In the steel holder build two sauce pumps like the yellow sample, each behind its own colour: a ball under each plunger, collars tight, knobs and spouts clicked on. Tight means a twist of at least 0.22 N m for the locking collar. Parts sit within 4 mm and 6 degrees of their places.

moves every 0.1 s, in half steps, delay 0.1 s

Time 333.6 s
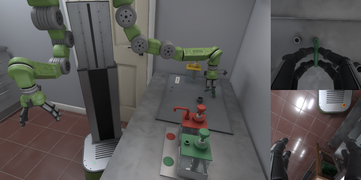C531 R390624393500600500598500522126t518426647i518574647m482574647r482426647e390588465 L630645493510599496470500405006t518512646i518489646m482490646r482512646e546573492

L495468502
L493452503
L489434494
L482420475
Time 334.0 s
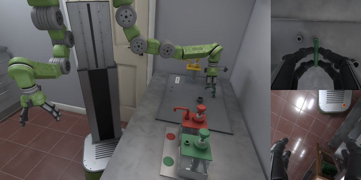C531 R390624393500600500598500522126t518426647i518574647m482574647r482426647e390588465 L629638494511599496470500405006t518512646i518489646m482490646r482512646e545572492

L475416445
L467426412
L460438391501498502500
L456444382
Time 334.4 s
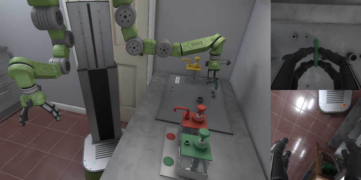C531 R390624393500600500598500522126t518426647i518574647m482574647r482426647e390588465 L624624484511599496470500405006t518512646i518489646m482490646r482512646e541570488

L452446383
L448446388500500504500
L440444391501498508500
L437444393501498508500
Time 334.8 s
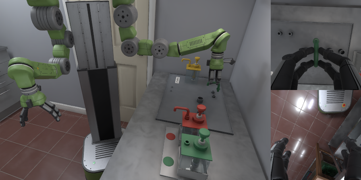C531 R390624392500600500598500522126t518426647i518574647m482574647r482426647e390588465 L613612457510599497471500404006t518512646i518489646m482490646r482512646e535568479

L433446394501498508500
L431448395501500508500
L428450394503500507500
L428452394501498506500
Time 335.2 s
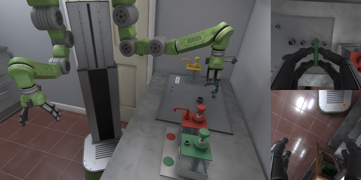C531 R390624392500600500598500522126t518426647i518574647m482574647r482426647e390588465 L599601436505600499472501404006t518512646i518489646m482490646r482512646e530562470

L426456393497498503500
L427458395490498498500
L425462396485500491500
L425466396484500489500
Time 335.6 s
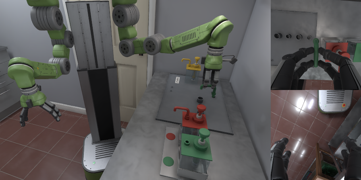C531 R390624392500600500598500522126t518426647i518574647m482574647r482426647e390588465 L584592414505600496474498404006t518512646i518489646m482490646r482512646e525557461

L423470396484498489500
L422470395484498489500
L422472395488500492500
L422472395496500500500
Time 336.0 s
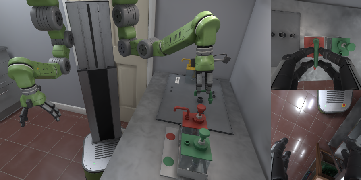C531 R390624393500600500598500522126t518426647i518574647m482574647r482426647e390588465 L568586392513598486474490404006t518512646i518489646m482490646r482512646e517560454

L421474397502498505500e486456434
L419480398509500509500
L423506405511500510500
L434548420512500512500
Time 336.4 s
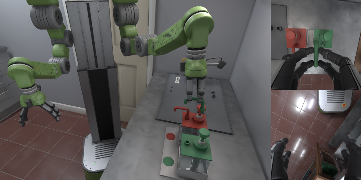C531 R390624392500600500598500522126t518426647i518574647m482574647r482426647e390588465 L554582373510599489474492404006t518512646i518489646m482490646r482512646e513553441

L456580445512500512500
L480594476509498511500
L496584495506498508500
L502560505502500505500
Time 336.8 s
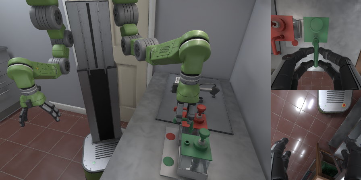C531 R390624392500600500598500522126t518426647i518574647m482574647r482426647e390588465 L543598360502600499476500403006t518512646i518489646m482490646r482512646e512554430

L502532505
hold
hold
hold
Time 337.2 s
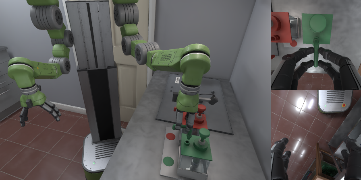C531 R390624393500600500598500522126t518426647i518574647m482574647r482426647e390588465 L544605361500600500475500403006t518512646i518489646m482490646r482512646e513559430

L496508502498502501500
L495516502497502503500
L496518502
L499512503498502501500
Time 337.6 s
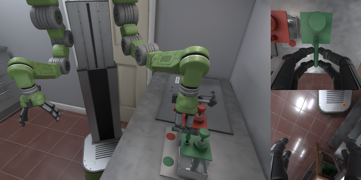C531 R390624392500600500598500522126t518426647i518574647m482574647r482426647e390588465 L543607361499600499475499403006t518512646i518489646m482490646r482512646e513560430

L499510503
L497510503
L496510502
L499510503
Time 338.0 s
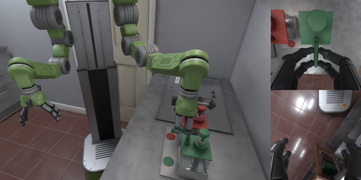C531 R390624392500600500598500522126t518426647i518574647m482574647r482426647e390588465 L543609361499600499474498404006t518512646i518489646m482490646r482512646e513562431

L501508502
L499508503
L499504503
hold
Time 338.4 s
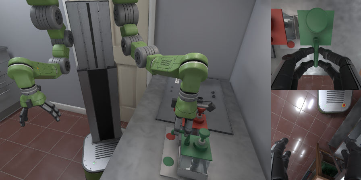C531 R390624392500600500598500522126t518426647i518574647m482574647r482426647e390588465 L543612361499600499474498404006t518512646i518489646m482490646r482512646e513563431

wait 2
Lt500476486i500533479m500535478r500464477
Lt500463473i500548458m500549456r500450455
Lt500460467i500552449m500553447r500447446
L498500501t500461468r500447447
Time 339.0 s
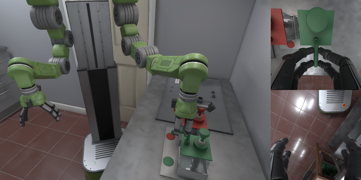C531 R390624392500600500598500522126t518426647i518574647m482574647r482426647e390588465 L543612361499600499474498404005t518510645i518490645m482490646r482511646e513563431

L500506500501500502500t500462469m500553446r500448448
L501512502502500504500t500462470
L503520503502500505500i500553449
L503528503501500506500
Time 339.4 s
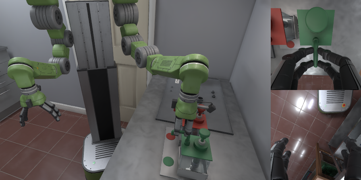C531 R390624393500600500598500522126t518426647i518574647m482574647r482426647e390588465 L543612360498600499474498403004t518509644i518489645m482490646r482510645e513563430

L505534502502500505500
L506538504503500507500
L506538504
L506538504
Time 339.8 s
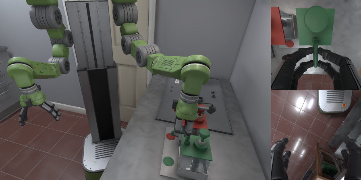C531 R389624393500600500598500522126t518426647i518574647m482574647r482426647e390588465 L543613360495600499474498404004t518509644i518489645m482490645r482510645e515562429

L506538504
hold
Lt500464473i500551454m500552451r500449453
L504530505503500501500t500468479i500547463m500548461r500453462
L502520505501500497500t500473483i500542470m500543468r500458469
L498508505501500493500t500475485i500539474m500540472r500461473
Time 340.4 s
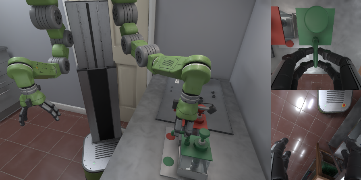C531 R389624393500600500598500522126t518426647i518574647m482574647r482426647e390588465 L543613360496600499474498403004t518510644i518489645m482490645r482510645e515562429

L496498506500500491500t500477487i500536477m500537475r500463476
L495492504t500478488i500534479m500535477r500465478
L498488505t500479489i500533480m500534479r500466479
L498488505t500479489i500532481m500533480r500467480
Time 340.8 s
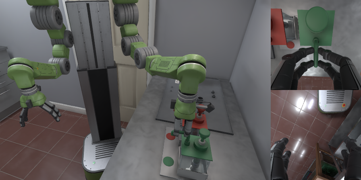C531 R390624392500600500598500522126t518426647i518574647m482574647r482426647e390588465 L543612360501600499474499403005t518511644i518490645m482490646r482511646e512564431

Lt500479489i500531482m500532481r500467481
Li500530482r500468481
hold
Lt500480490i500530483m500531482r500469482
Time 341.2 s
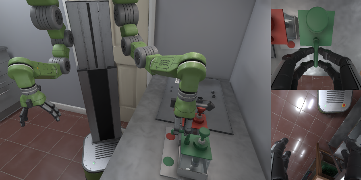C531 R390624393500600500598500522126t518426647i518574647m482574647r482426647e390588465 L543611361500600499474499403005t518511645i518490645m482490646r482511646e512563431

L501498502
L503500501501500497500m500530482
L501502502
L499502503
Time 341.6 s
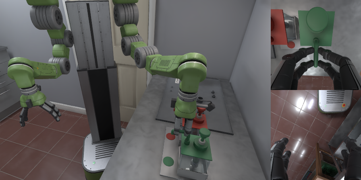C531 R390624392500600500598500522126t518426647i518574647m482574647r482426647e390588465 L543611361501600499474499403005t518511645i518490646m482490646r482511646e512563431

hold
hold
hold
Lt500490496i500516493m500516493r500483493
Lt500501500i500501500m500501500r500499500
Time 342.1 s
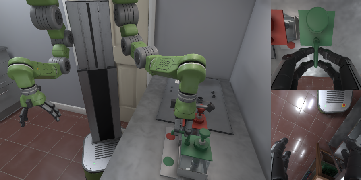C531 R390624392500600500598500522126t518426647i518574647m482574647r482426647e390588465 L543612361501600499474500403005t518511645i518490646m482490646r482511646e512563431

Li500499500m500499500r500501500
Lt500501500i500499500m500499500r500501500
L499500503t500501499i500499499m500499499r500501499
Lt500502499i500498499m500498499r500502499
Lt500503499i500497499m500497499r500503499
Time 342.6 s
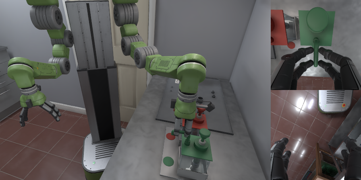C531 R390624392500600500598500522126t518426647i518574647m482574647r482426647e390588465 L543612361501600499474500403011t518514646i518487646m482487647r482514647e512563431

Lt500501500i500498500m500498500r500502500
L498496501t500501501i500497501m500497501r500503501
L498490501t500501502m500497501
L499478503t500502501
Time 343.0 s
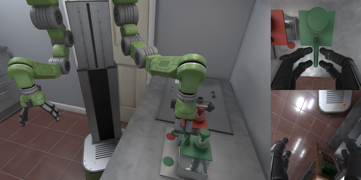C531 R390624392500600500598500522126t518426647i518574647m482574647r482426647e390588465 L543612361501600499474500403015t518516645i518484646m482484646r482516646e512563431

L499464503i500499500
L491452510497502497500t500501500i500499500
L475442522490506493500
L450450544487510490500
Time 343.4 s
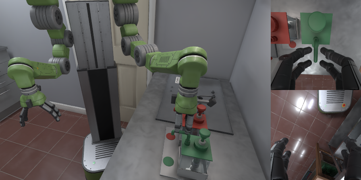C531 R390624392500600500598500522126t518426647i518574647m482574647r482426647e390588465 L543607361502600499474499403019t518518646i518483646m482482647r482517647e512561431

L426468564485512491500
L409486576485512491500
L408492578485512491500
L414494571486512493500
